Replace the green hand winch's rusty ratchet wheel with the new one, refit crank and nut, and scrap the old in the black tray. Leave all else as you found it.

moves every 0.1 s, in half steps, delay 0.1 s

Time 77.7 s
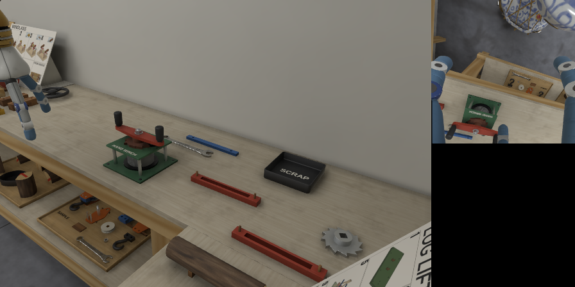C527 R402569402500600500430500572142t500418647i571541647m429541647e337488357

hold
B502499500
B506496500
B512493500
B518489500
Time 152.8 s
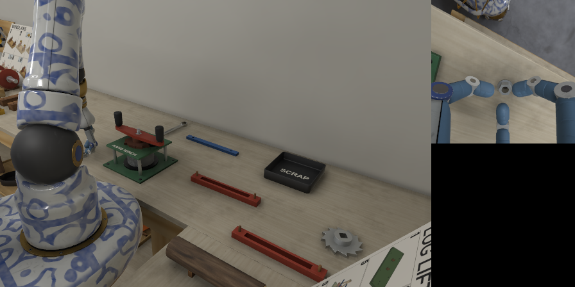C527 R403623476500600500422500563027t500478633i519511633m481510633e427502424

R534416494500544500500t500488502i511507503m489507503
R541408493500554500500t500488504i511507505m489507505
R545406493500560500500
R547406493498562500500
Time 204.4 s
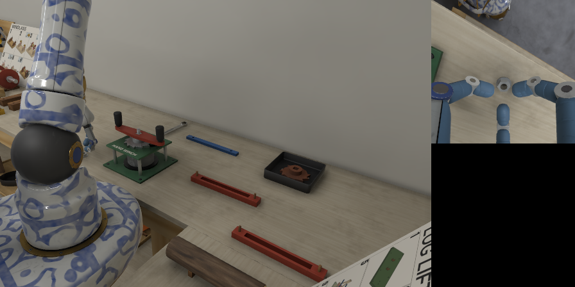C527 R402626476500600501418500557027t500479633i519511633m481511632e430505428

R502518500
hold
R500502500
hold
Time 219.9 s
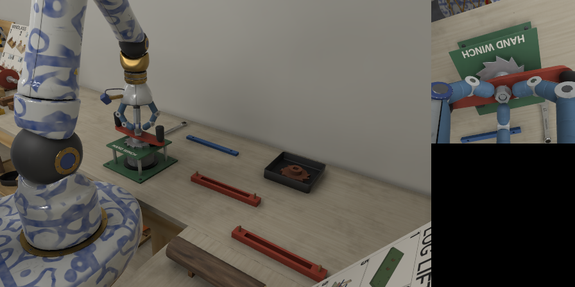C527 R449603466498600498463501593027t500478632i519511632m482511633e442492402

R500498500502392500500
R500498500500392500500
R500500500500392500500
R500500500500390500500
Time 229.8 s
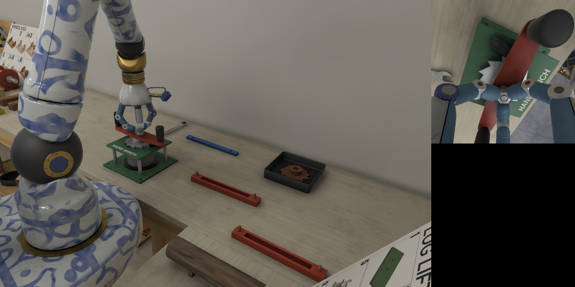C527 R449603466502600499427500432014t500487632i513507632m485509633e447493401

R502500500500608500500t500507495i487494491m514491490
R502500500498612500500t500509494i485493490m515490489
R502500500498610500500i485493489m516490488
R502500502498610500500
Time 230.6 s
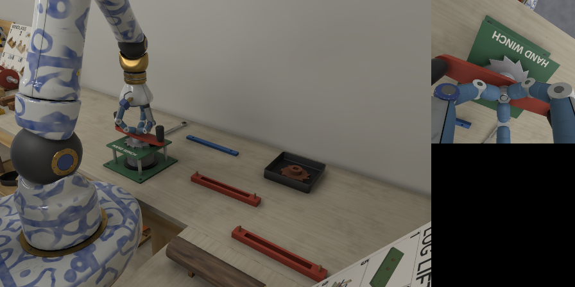C527 R449604466499600498433501575014t500487632i514506632m486509633e443493402

R502500502500612500500i484494489m515490488
R502498502500612500500
R502498502500610502500
R502500502500610502500
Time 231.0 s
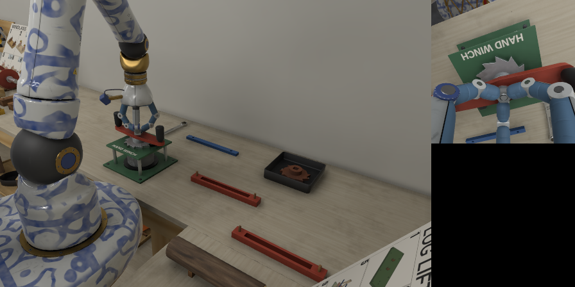C527 R449604466498600500508500600014t500486632i513506632m486508633e440492402

R502498502500612500500
R502498502498612500500
R502498502500612500500t500510493i484495489
R502498502500612500500
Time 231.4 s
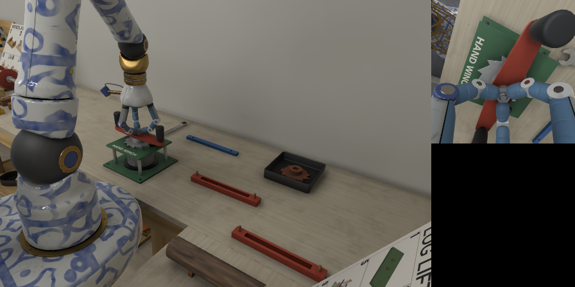C527 R449604466498600501577500563014t500486632i513506632m486508633e438492401

R502498502500612500500
R502498502500610502500
R502498502502610502500
R502498502502612500500
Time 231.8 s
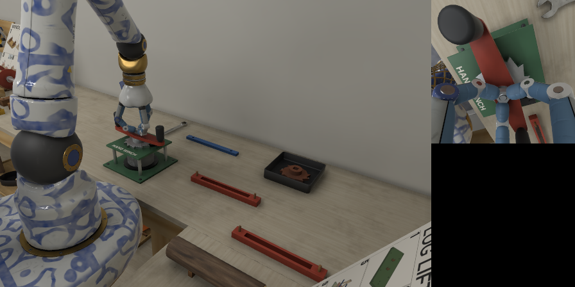C527 R449604466500600502599501489014t500486632i512506632m485507633e436491401

R502498502500612500500
R502498502500612500500i485496490
R502498502500612500500
R502500502500604500500
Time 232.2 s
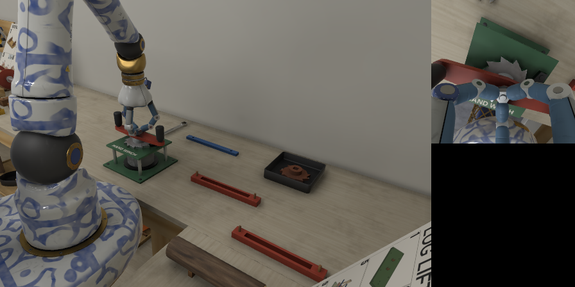C527 R449604466502600502560500420014t500486632i512507632m485507633e434491402

R502500502500566500500
R502500502502526500500
hold
hold
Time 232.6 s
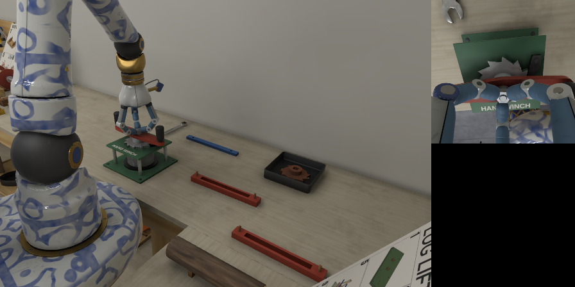C527 R449604466502600501534501406014t500486632i512507632m485508633e433491402

R502500502500496500500t500508495i489496493m513493491
R502500502500490500500t500503498i496498498m505497497
R502500502500484500500t500499500i501500500m499500500
R502500502500476500500t500498500i501500500m499501500
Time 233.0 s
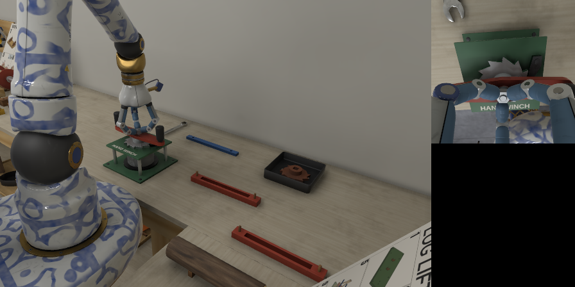C527 R449604466502600501539500408015t500486632i512508632m484508634e434492402

R502500500502444500500t500498500i502501500m499501500
R502500500502412500500t500497500i502501500m498502500
R500500498500394500500t500494500i505503500m496503500
R500500500500390500500t500494500m497502499
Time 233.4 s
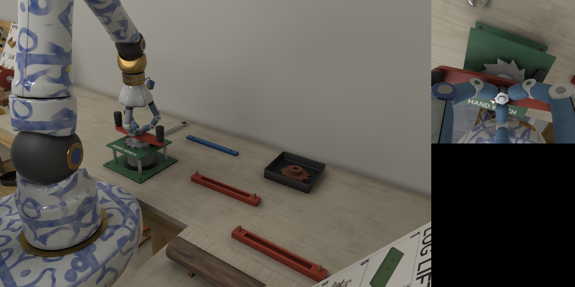C527 R449604466501600502581501442021t500482633i514509632m482510634e435491401

R500500500500390500500i504502500m499501499
R500500500500392500500t500499500m501500499
R500500500500392500500
R502500500502390500500
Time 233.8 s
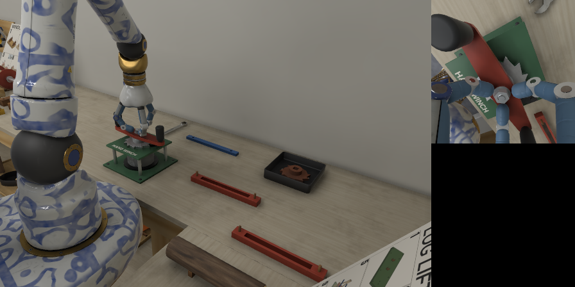C527 R449604466499600502599501517027t500478632i518511632m481511633e437492401

R502498500502390500500
R500498500500390500500
R500500500500392500500
R500500500500392500500
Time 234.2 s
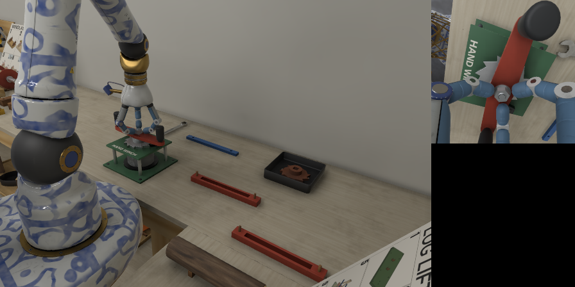C527 R449604466498600501557500582027t500478632i518511632m481510633e439492401

R500500500500390500500
R500500500500390500500
R500500500500392500500
R500500500500392500500
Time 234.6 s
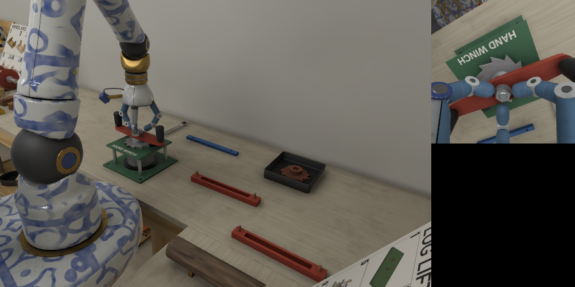C527 R449604466497600499482501598027t500478632i518511632m481510633e441492402

R500500500500390500500
R500500500500390500500
R500500500502392500500
R500500500502392500500
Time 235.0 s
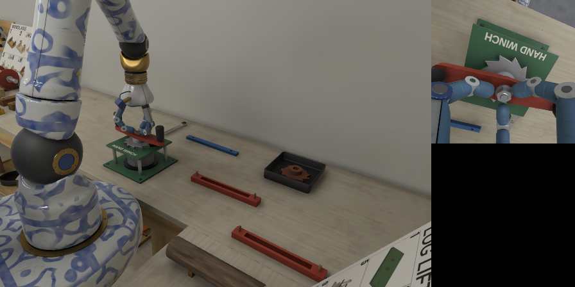C527 R449604466499600498418500557027t500478632i518511632m481510633e443493402

R500500500500390500500
R500500500500390500500
R500500500500392500500
R500500498502392500500
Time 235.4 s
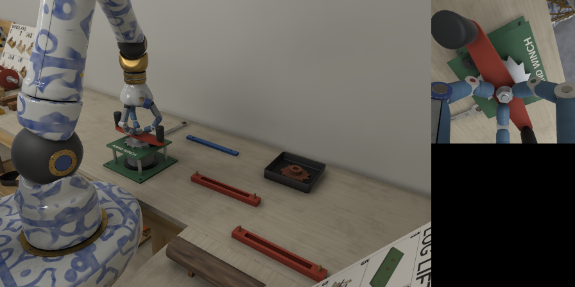C527 R449604466501600497402500481027t500478632i518511632m481510633e446493402

R500500500502392500500
R500498500502398498500
R500500500500434498500
R500500498
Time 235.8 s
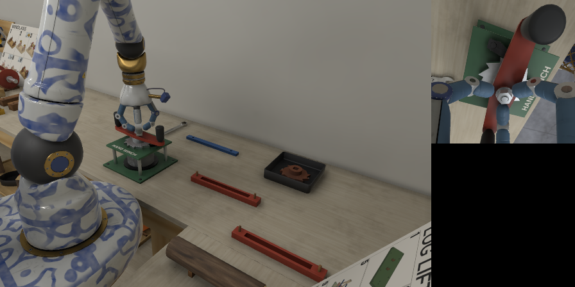C527 R449604466503600499435501424027t500478632i518511632m481510633e448493401

hold
Rt500503500i498499500m503499500
Rt500505500i496497500m505498500
Rt500505500
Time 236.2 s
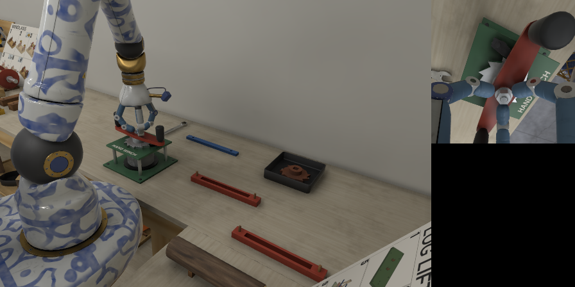C527 R449604466503600499436501423023t500481632i517510632m483510633e448493401

Rt500504500i496497500m505497500
Rt500504500i496498500m500500499
Rt500504500i500500501m500500499
Rt500501499i497498498m504497497
R500500500t500504496i492495494m510494494
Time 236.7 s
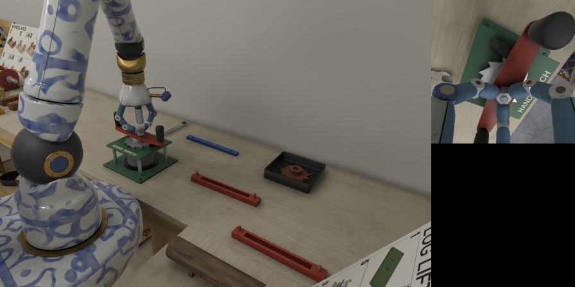C527 R449604466503600499436501423017t500485633i515508633m484509633e448493401

R500500500500506500500t500506494i489493491m513492492
R500500500500544502500
R502500500500586502500i488495492
R502500502500608500500t500509494i486495490m513493491
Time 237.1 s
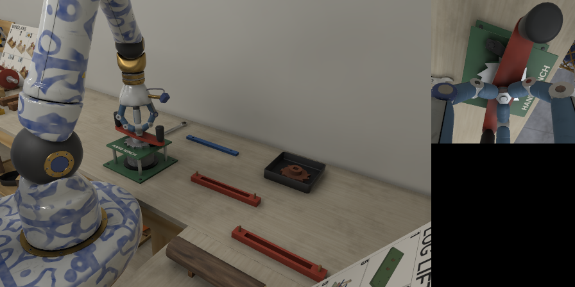C527 R449604466501600498416500446017t500484632i515507633m485509633e447493401

R502498502500612500500t500510493i485494489m514492490
R502498502500610500500t500511493i483493488m515491489
R500498502498610500500i483493487
R500498502498612500500i482493487m515490489
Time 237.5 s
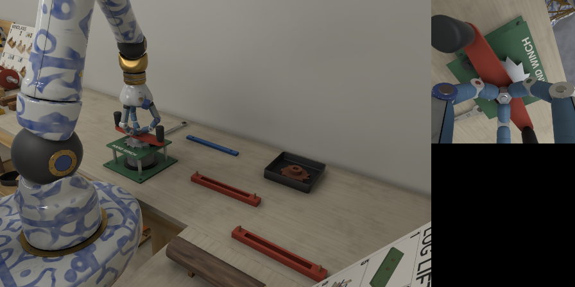C527 R449604466500600497403500523017t500484633i516507633m486509633e444493402

R500500502500612500500
R502500502500612500500
R502498502500612500500
R502498504500612500500
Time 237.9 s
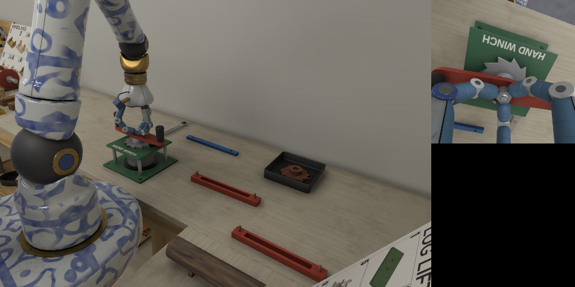C527 R449604466498600498450501586017t500484633i516507633m486509633e442492402

R502500504500612500500
R502500504500612500500
R502498504500610500500t500511492i481495486m513490489
R502498504500610500500
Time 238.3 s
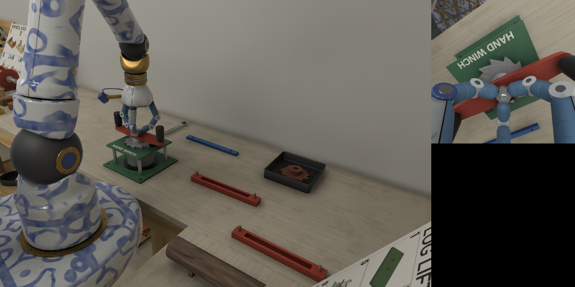C527 R449604466497600500527501596017t500484633i516506633m486508633e440492402

R502498504500612500500
R502498502500612500500
R502498502500612500500
R504498502500612500500
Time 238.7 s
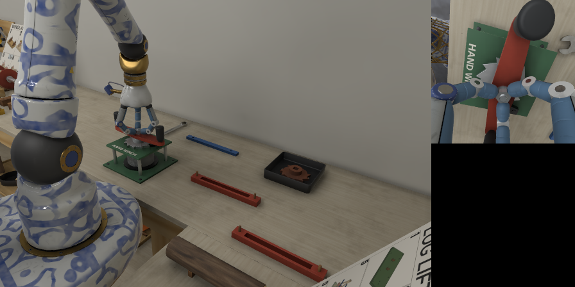C527 R449604466498600501588501547017t500484633i516506633m486508633e438492402

R504498502502612500500
R502498502502612498500
R502498502500612500500
R502498502500610500500
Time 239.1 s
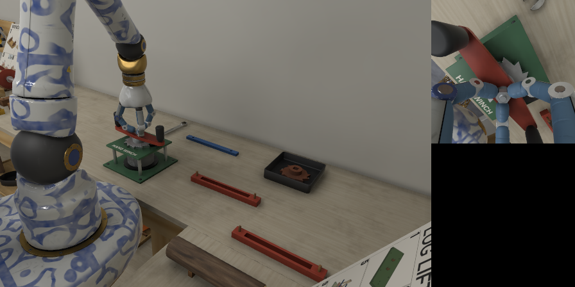C527 R449604466500600502595501468016t500483633i513507632m485508633e435491401

R504498502500610500500t500512491i485496489m515491489
R502498502500612500500
R502498502500606500500
R502498502500568500500i487495491
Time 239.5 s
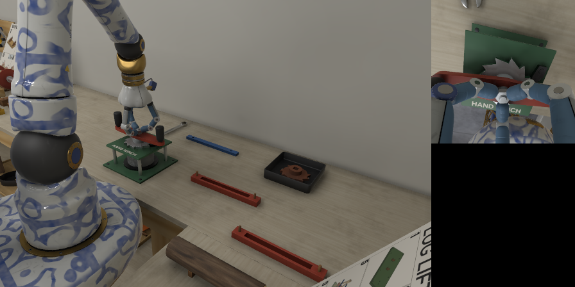C527 R449604466502600501545501410013t500486631i511507631m485508633e434492402

Rt500508494m516491488
hold
hold
R502498502500496498500t500504497i493497495m509495494
R502498502500490498500t500501500i499500500m501500500
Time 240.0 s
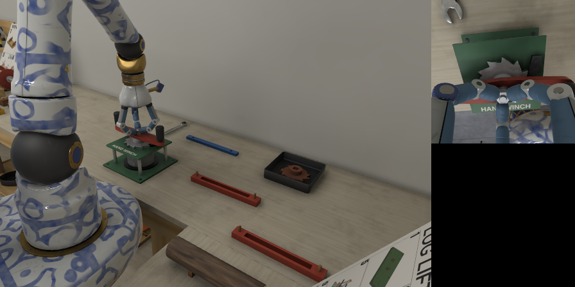C527 R449604466502600501534500406013t500486631i511507631m485508634e433492402

R502498502502484500500t500499500i501500500m499501500
R502500500502476500500t500498500i502501500m499501500
R500500500500444500500t500497500i503501500m498501500
R500500500500412500500t500497500m498501500
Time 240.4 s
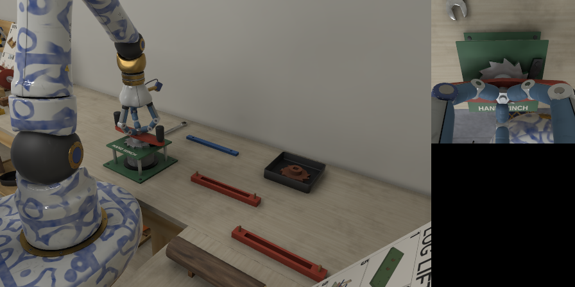C527 R449604466502600502548500412016t500485631i512508631m483508634e434492402

R500500500500394500500t500495500i505502500m497502499
R502500498500392500500t500496501i504502501m499502499
R500500498500390500500t500497501i504502501
R500500500500390500500
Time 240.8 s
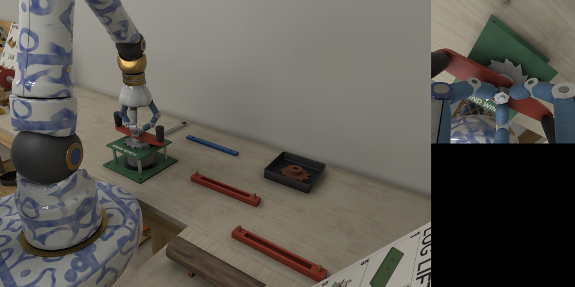C527 R449604466501600502595500468025t500480632i517510632m481510633e436491401

R500500500500390500500
R502500500500392500500
R502500500500392500500
R500500500500390500500
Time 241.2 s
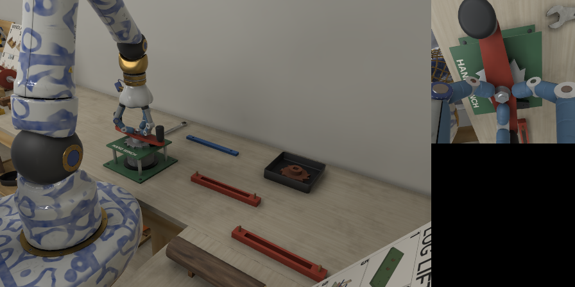C527 R449604466499600502589500545026t500479632i518511632m481511633e438492401

R500500500500390500500
R500500500500392500500
R500500500500392500500
R500500500500390500500
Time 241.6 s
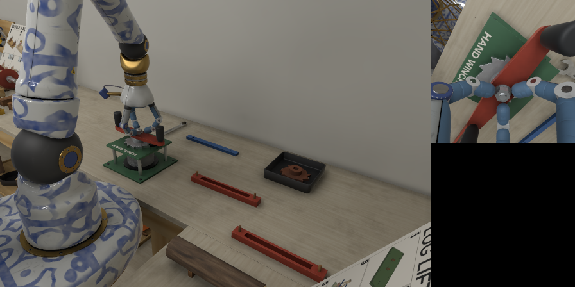C527 R449604466498600500531500595026t500479632i518511632m481511633e440492402

R500500500500390500500
R500500500500392500500
R500500500500392500500
R500500500500390500500
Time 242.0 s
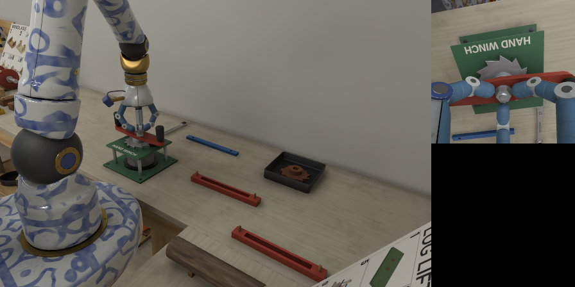C527 R449604466498600499454501589026t500479632i518511632m481511633e442493402

R500500500500390500500
R500498500500392500500
R500498500500392500500
R500500500500392500500
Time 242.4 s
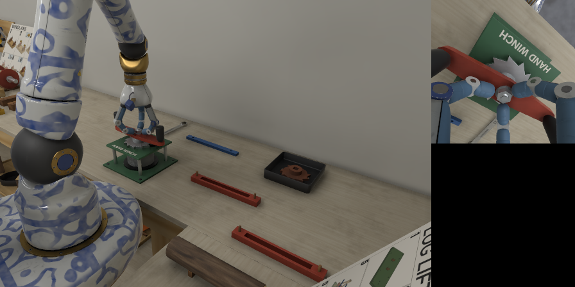C527 R449604466500600497405501530026t500479632i518511632m481511633e444493402

R500500500500390500500
R500500500500390500500
R500500500502392500500
R500500500502400500500
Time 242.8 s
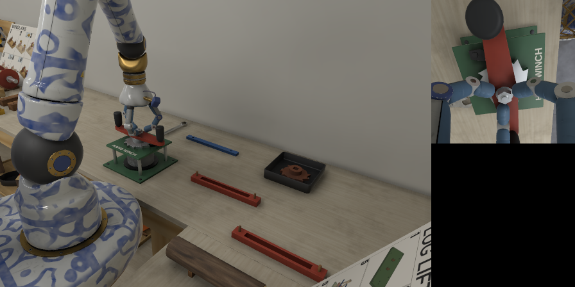C527 R449604466502600498412500453026t500479632i518511632m481511633e447493402

R500500498500434500500
hold
hold
Rt500503500i498499500m503498499
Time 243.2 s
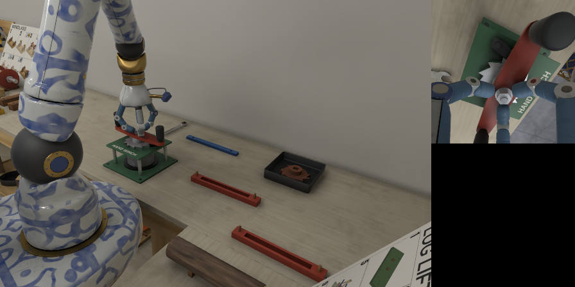C527 R449604466502600499436500423026t500479632i518511632m481511633e448493401

Rt500506500i496498500m505497499
hold
Rt500504500i496497500m504498500
Rt500504500i496497500m500501500
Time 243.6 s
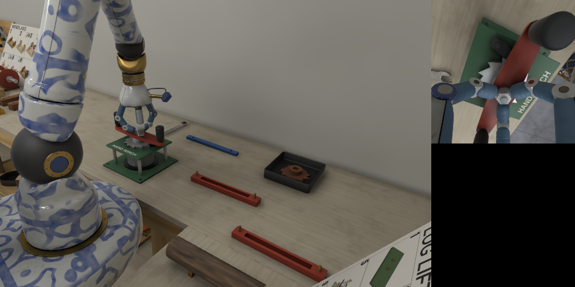C527 R449604466502600499436500423018t500484632i515509632m485509633e448493401

Rt500499500
Rt500501499i498499499m503498498
R500500500t500504496i494496496m508495495
R500500502500506500500
R500500502500544500500t500506496i493496495m510494494
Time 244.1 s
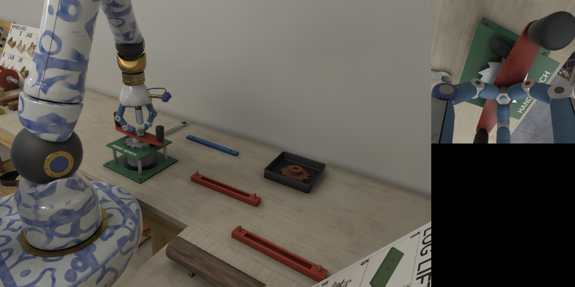C527 R449604466502600499435500424016t500485632i513507632m485510633e448493401

R500500500500586500500t500507496i492495494m511492493
R502500500500608500500t500508495i490495493m511491492
R502500500500610500500t500509494i488494491m513490490
R502500502498610500500t500510493i486494490m514489489
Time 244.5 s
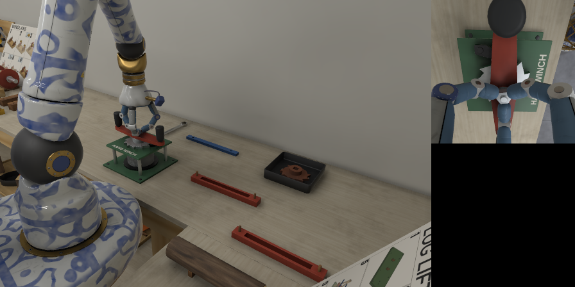C527 R449604466501600498403500474015t500485632i513507632m486510633e445493402

R502498502498612500500i486493489m515489488
R500498502500612500500
R500498502500612500500i485494489m514488488
R502498502500612500500
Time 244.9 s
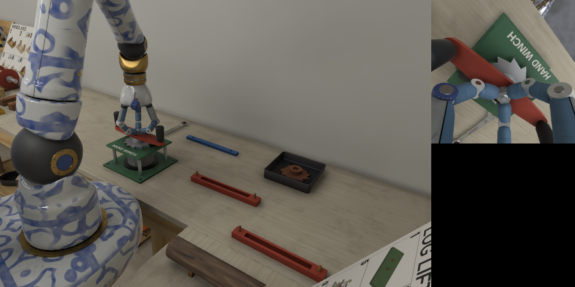C527 R449604466499600498414501551015t500485632i514506632m486510633e443493402

R502498502500612500500
R502498502500612502500
R502498504500610502500
R502498504500610500500
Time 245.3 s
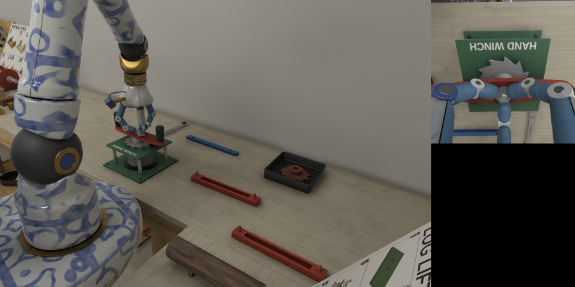C527 R449604466498600499478501598015t500485633i513506632m486510633e441492402

R502498502500612500500
R502498502500612500500
R502498502500612500500
R502498502500612500500
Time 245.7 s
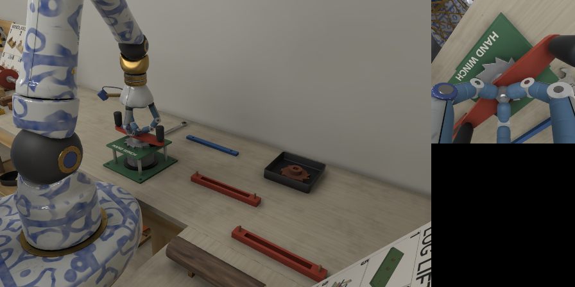C527 R449604466498600500555501584015t500484633i513506632m486509633e438492402

R502498502502612500500
R504498502502610500500t500512492i485496490m514488488
R504498502502610500500
R502498502500612500500
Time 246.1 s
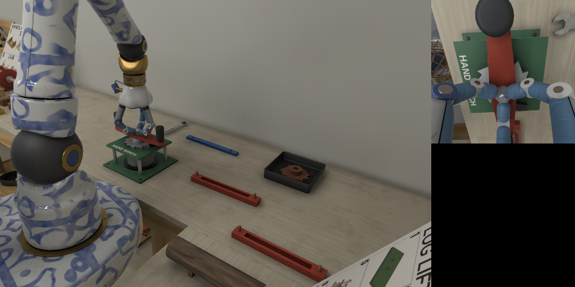C527 R449604466499600502598501519015t500484633i513506632m486509633e436492402

R502498502500612500500
R502500502500612500500
R502500502500612500500
R502500500500612500500t500511493i485498490m514486486
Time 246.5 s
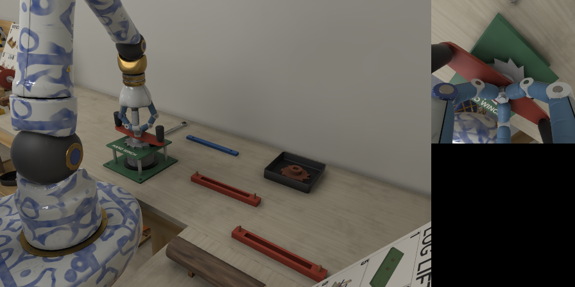C527 R449604466501600502582500442015t500485632i514504632m486511634e434492402

R500500500500458500500
Ri483502490m513483485
R500500498
Rt500510493m517487485
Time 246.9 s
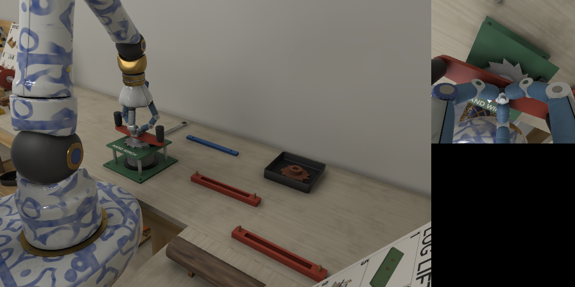C527 R449604466501600502586500448015t500485632i512505632m483509634e435492402

Ri487499491
R500500500
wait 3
R500500498t500506496i492498495m511492491
Rt500501499i499500499m502498499
R500500496t500499500i501500500m499500500
Rt500498500i502501500m499501500
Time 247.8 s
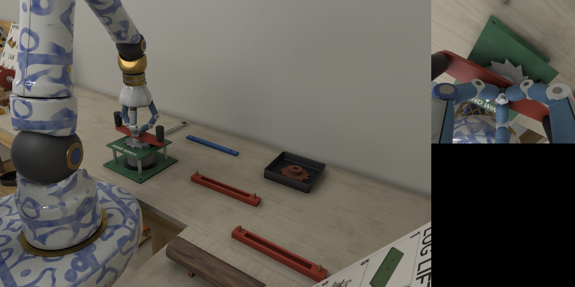C527 R449604466501600502586500449015t500485632i511506631m483509634e435492402

Rt500498500i502502500m498501500
Rt500497500i502502500m497502500
Rt500495500i505504500
Ri505503501m499501499
